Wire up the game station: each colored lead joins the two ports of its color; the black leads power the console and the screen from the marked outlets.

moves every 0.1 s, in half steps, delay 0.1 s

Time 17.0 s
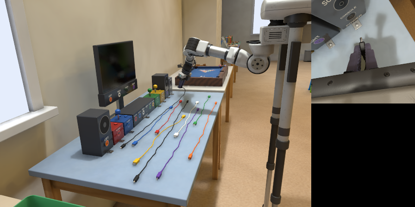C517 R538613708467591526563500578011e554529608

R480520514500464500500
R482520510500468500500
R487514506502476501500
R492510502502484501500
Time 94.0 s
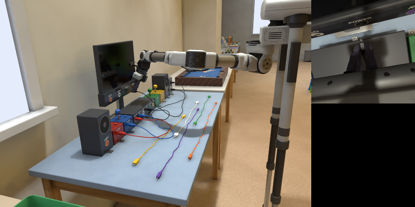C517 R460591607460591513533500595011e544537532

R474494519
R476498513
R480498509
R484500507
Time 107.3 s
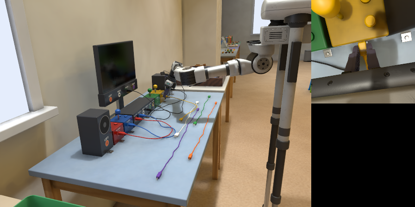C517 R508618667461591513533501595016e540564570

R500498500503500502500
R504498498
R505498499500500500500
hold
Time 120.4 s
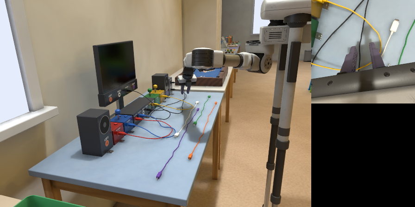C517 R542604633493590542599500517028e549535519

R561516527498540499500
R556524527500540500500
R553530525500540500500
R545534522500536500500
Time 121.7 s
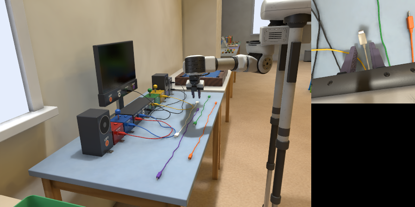C517 R562615643514591540594500466028e543544532

R505532515
R506542520
R506542520500498500500
R504534516e492512521
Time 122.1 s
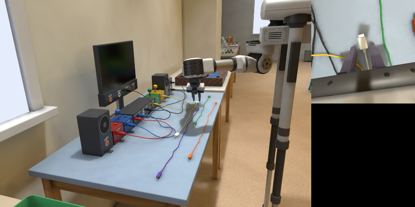C517 R563622646514591540594500466028e542547535

R504526512
R503514507
hold
hold
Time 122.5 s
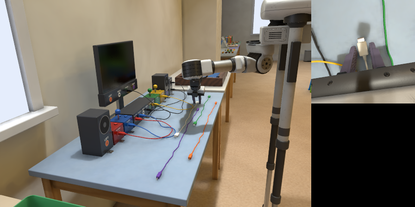C517 R563626648514591540594500467028e541550539

R500500500500500500472
hold
hold
hold
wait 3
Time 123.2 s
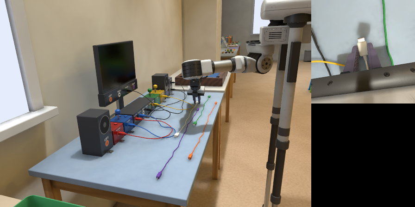C517 R563626648514591540594500467019e541550539

hold
R499490497
R499474495500496500500
R497454489500490500500
R493438481500480500500
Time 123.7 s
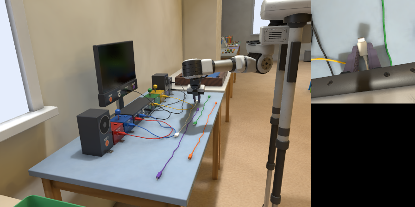C517 R563623647513591540595500469019e541549538

R480430467500470500500e517452456
R464434448500464500500e527452432
R450448432500462500500e537458420
R439466423501460498500e545472415
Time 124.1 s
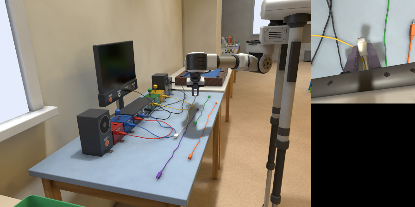C517 R558609639504591542600500490019e544540529

R434482420500460500500e547478419
R430492418500460500500e548488424
R430500418500460500500e549490431
R430502418500460500500
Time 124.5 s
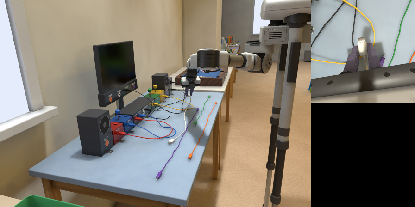C517 R544606622492590542598500519019e554535512

R429500420498462499500
R429500420498462499500
R429500420500460500500e542492458
R430500418499460502500e540488465
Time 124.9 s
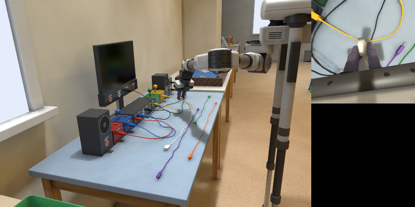C517 R530606606481591538589499546019e564535500

R429500417499460502500e536490471
R430502418500460500500e532496475
R425504422500460500500
R421508429500460500500
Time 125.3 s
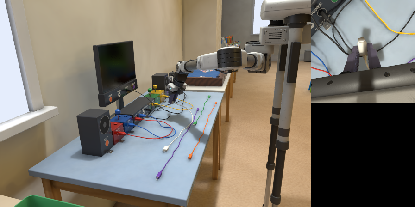C517 R515606589471591531572499569019e571533493

R417520440500460500500
R412530456499460502500e476514516
R414538476499462502500e461518530
R424542494499466502500e453526539
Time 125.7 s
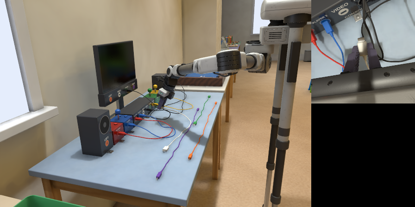C517 R497611577463591521550500587019e571536493

R442538507500474500500e460524535
R461528511500482500500
R478516510500490500500
hold
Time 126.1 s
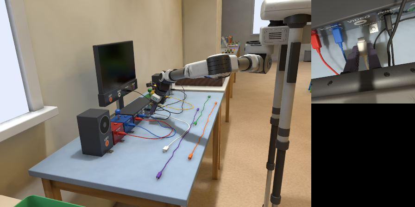C517 R487618578461591515534500594019e563541500

hold
R500500500
R500500500
R494498506
R485496514
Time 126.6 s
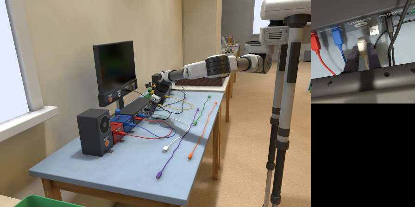C517 R486618578460591514533500594019e562541501

R477496519499498502500
R475498515
R478498510
R482498506
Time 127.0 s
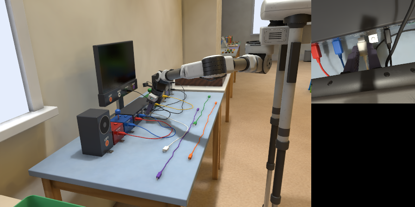C517 R481618582460591514533500595019e559542504

R485500505
R481498507501500503500
R476500509501500505500
R473500510503502507500e491502511
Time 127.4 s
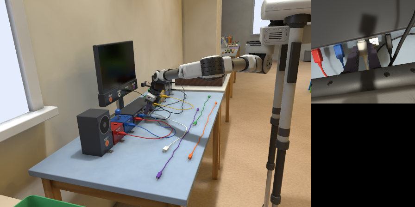C517 R479618582460591513532501595019e557543506

R476498509
hold
R480498506503500507500
R488498504501500505500
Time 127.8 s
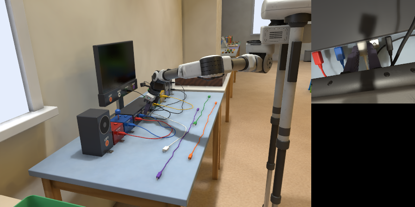C517 R478618583461591513533500594019e556543507

R495498501502500504500
R500498500501500503500
R503498499
hold
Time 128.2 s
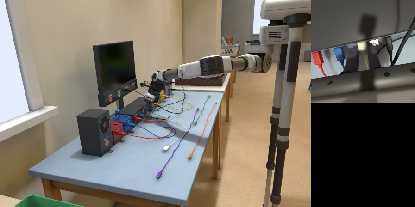C517 R478618583460591513533501594019e557543506

hold
R503498499500500500512
hold
hold
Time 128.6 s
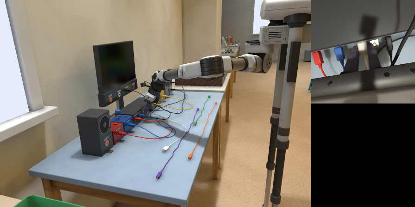C517 R478618583460591514533501594020e557543506

hold
R501500498
R510488495
R522472487500498500500
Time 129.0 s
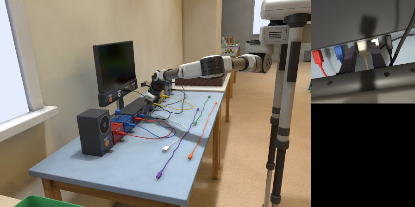C517 R479617582460591514533501594031e557542506

R529462471500488500500e524470475
R532462454501478498497e533464469
R533470434501468498500e542466462
R531478418500462500500e545476460
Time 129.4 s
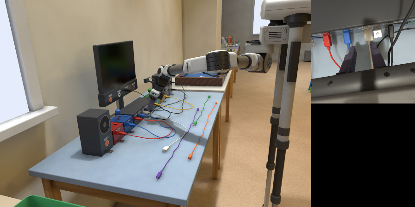C517 R485610575459591509523500597031e562537501

R527486409500460500500e548480459
R525492405500460500500e549480462
R523496404500458500500
R522498406500458500500
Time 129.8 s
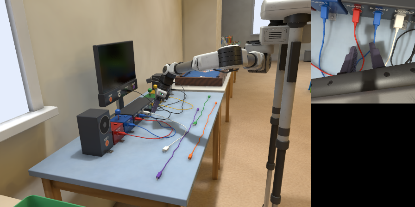C517 R491607556457590498494500600028e572532492

R520498405500460500500
R522500406500460500500e544490473
R522500406499460497500e542486476
R522498406499460497500e536488482
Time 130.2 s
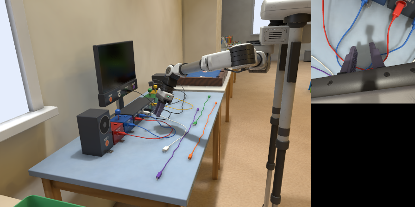C517 R496607537460590485465500594028e581531486

R520498405500460500500e540492480
R522500406500460500500e539492482
R522502406500460500500
R522506406498458499500
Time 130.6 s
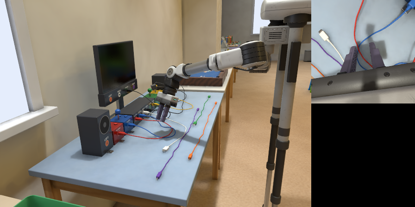C517 R500607517466591475440500580028e590529482

R522514406500458500500
R520520409500460500500e523508488
R518526420500464500500e517508491
R516530435498470499500
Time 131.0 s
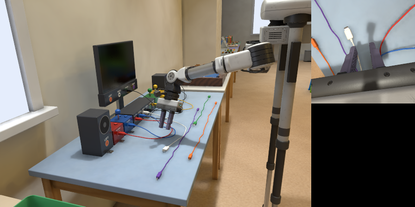C517 R504610498475591466419500559028e596531479

R511528455500478500500
R506522471500484500500
R504512486
hold
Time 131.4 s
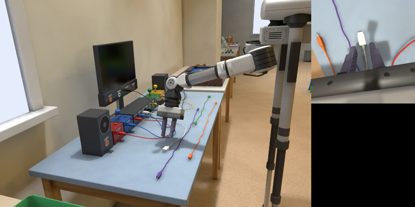C517 R507615489481591463411500546028e597534478

hold
hold
R496516495
R494532487
R493544484500498500500
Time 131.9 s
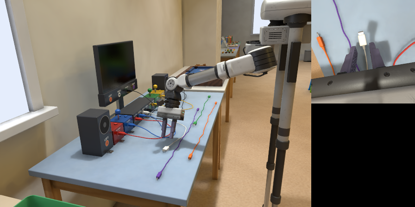C517 R507616489480591463411500546028e597535478

R494542482e490522501
R492536486e493518500
R494526487e492512502
R497514493e495508501
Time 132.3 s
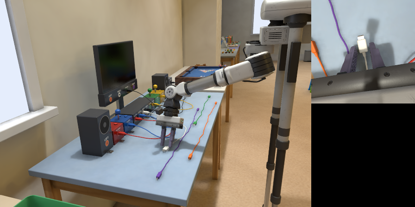C517 R505625485481591462411500546028e595540477

hold
hold
R500500500500500500472
hold
hold
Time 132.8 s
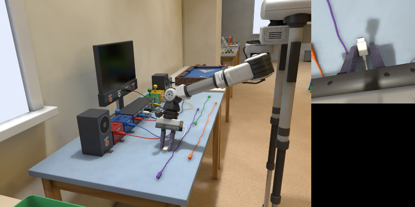C517 R505626485481591462411500546028e595541478

hold
hold
hold
R500498500
